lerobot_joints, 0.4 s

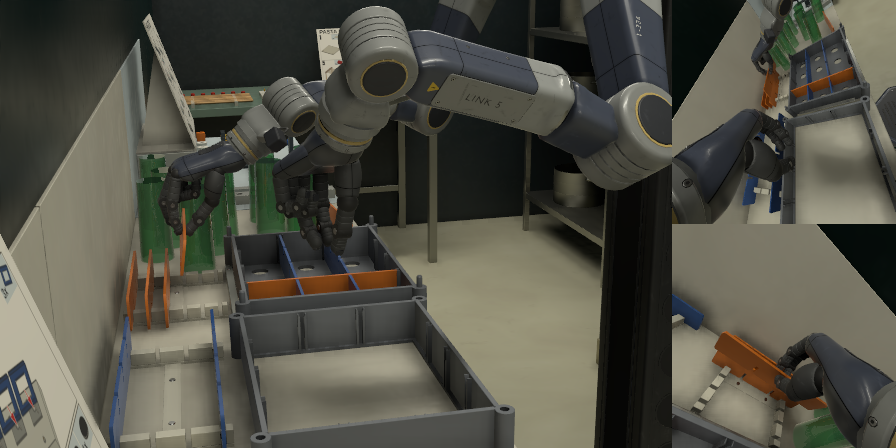R joints -1 29 -36 68 -19 -49 46, 627 -25 118, 29 1 -96, 96 2 29, 0, tips 16 40 123, 23 54 125, 6 54 124, -10 43 56, -22 42 51. L joints 65 44 -51 79 70 -96 -69, 466 335 192, 0 0 -100, -42 91 0, 15, tips 15 -32 124, 24 -62 125, 6 -61 125, -10 -40 66, -22 -39 60. Torso joints 722. Base. Camera 609 1262 475, -15 -95 -27, -99 17 -3
{"right_j1.pos": -1.1, "right_j2.pos": 29.1, "right_j3.pos": -36.1, "right_j4.pos": 68.4, "right_j5.pos": -19.1, "right_j6.pos": -49.1, "right_j7.pos": 46.0, "right_grip.pos": 0, "right_thumb_x.pos": 15.8, "right_thumb_y.pos": 40.1, "right_thumb_z.pos": 123.2, "right_index_x.pos": 22.8, "right_index_y.pos": 54.5, "right_index_z.pos": 124.6, "right_middle_x.pos": 6.4, "right_middle_y.pos": 54.2, "right_middle_z.pos": 124.4, "right_ring_x.pos": -9.9, "right_ring_y.pos": 43.4, "right_ring_z.pos": 55.6, "right_little_x.pos": -21.9, "right_little_y.pos": 41.7, "right_little_z.pos": 50.9, "left_j1.pos": 64.7, "left_j2.pos": 43.8, "left_j3.pos": -50.9, "left_j4.pos": 79.1, "left_j5.pos": 70.2, "left_j6.pos": -95.8, "left_j7.pos": -69.5, "left_grip.pos": 16, "left_thumb_x.pos": 14.9, "left_thumb_y.pos": -31.7, "left_thumb_z.pos": 124.2, "left_index_x.pos": 23.6, "left_index_y.pos": -61.8, "left_index_z.pos": 125.3, "left_middle_x.pos": 6.4, "left_middle_y.pos": -61.5, "left_middle_z.pos": 124.8, "left_ring_x.pos": -10.0, "left_ring_y.pos": -40.2, "left_ring_z.pos": 65.7, "left_little_x.pos": -21.5, "left_little_y.pos": -38.8, "left_little_z.pos": 59.6, "t1.pos": 722.1, "forward.pos": 0.0, "left.pos": 0.0, "turn_left.pos": 0.0}

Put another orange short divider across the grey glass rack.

{"right_j1.pos": 7.1, "right_j2.pos": 24.8, "right_j3.pos": -39.5, "right_j4.pos": 76.6, "right_j5.pos": -3.5, "right_j6.pos": -46.1, "right_j7.pos": 23.5, "right_grip.pos": 0, "right_thumb_x.pos": 15.8, "right_thumb_y.pos": 53.1, "right_thumb_z.pos": 118.2, "right_index_x.pos": 22.2, "right_index_y.pos": 47.8, "right_index_z.pos": 122.2, "right_middle_x.pos": 5.3, "right_middle_y.pos": 48.5, "right_middle_z.pos": 121.5, "right_ring_x.pos": -10.0, "right_ring_y.pos": 43.7, "right_ring_z.pos": 55.4, "right_little_x.pos": -21.2, "right_little_y.pos": 41.0, "right_little_z.pos": 51.3, "left_j1.pos": 64.7, "left_j2.pos": 43.8, "left_j3.pos": -50.9, "left_j4.pos": 79.1, "left_j5.pos": 70.2, "left_j6.pos": -95.8, "left_j7.pos": -69.5, "left_grip.pos": 15, "left_thumb_x.pos": 14.7, "left_thumb_y.pos": -32.3, "left_thumb_z.pos": 124.4, "left_index_x.pos": 23.6, "left_index_y.pos": -61.8, "left_index_z.pos": 125.2, "left_middle_x.pos": 6.3, "left_middle_y.pos": -61.5, "left_middle_z.pos": 124.8, "left_ring_x.pos": -10.0, "left_ring_y.pos": -40.2, "left_ring_z.pos": 65.3, "left_little_x.pos": -20.9, "left_little_y.pos": -38.9, "left_little_z.pos": 59.0, "t1.pos": 722.2, "forward.pos": 0.0, "left.pos": -0.1, "turn_left.pos": 0.0}
